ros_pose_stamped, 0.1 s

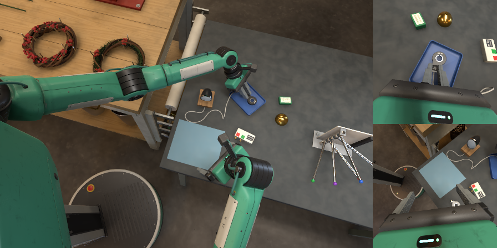R 567 2 1066, -22 46 -86, 91 42 -1, 110. L 837 233 900, 37 -52 -77, -82 -57 -1, 14. Camera 428 -118 1850, 12 31 -94, 94 -35 0
right_pose: {position: {x: 0.5669, y: 0.0016, z: 1.0659}, orientation: {x: -0.519, y: -0.813, z: -0.138, w: 0.224}}
right_gripper: {position: 0.1095}
left_pose: {position: {x: 0.8367, y: 0.2335, z: 0.8998}, orientation: {x: 0.832, y: -0.437, z: 0.306, w: 0.153}}
left_gripper: {position: 0.0142}

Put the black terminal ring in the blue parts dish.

right_pose: {position: {x: 0.5674, y: 0.0018, z: 1.0656}, orientation: {x: -0.519, y: -0.813, z: -0.138, w: 0.224}}
left_pose: {position: {x: 0.8363, y: 0.2335, z: 0.8982}, orientation: {x: 0.833, y: -0.437, z: 0.304, w: 0.153}}
left_gripper: {position: 0.0077}
